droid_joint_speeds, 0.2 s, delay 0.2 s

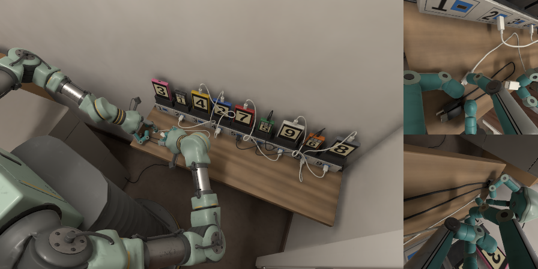R joints 29 29 -45 100 91 -75 -24, 456 -22 859, 9 72 -68, 5 68 73, 12, tips 0 28 99, 7 2 141, -7 2 141. L joints 65 39 -113 109 22 -37 -108, 468 68 819, 43 -53 -73, 46 -57 68, 10, tips 0 0 146, 16 -10 108, -17 -10 109. Torso joints 448. Base. Camera 197 -426 1705, 36 31 -88, 58 -81 -5

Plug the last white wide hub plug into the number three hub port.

[-0.41, -0.04, 0.29, 0.26, -0.76, 0.27, 0.60, 0.90, 0.000, 0.000, 0.000, 0.000, 0.000, 0.000, 0.000, 0.000, 0.000, 0.00, 0.00, 0.00, 0.00, 0.00, 0.00, 0.00, 0.93, 0.000, 0.000, 0.000, 0.000, 0.000, 0.000, 0.000, 0.000, 0.000, 0.000, 0.000, 0.000, 0.00]
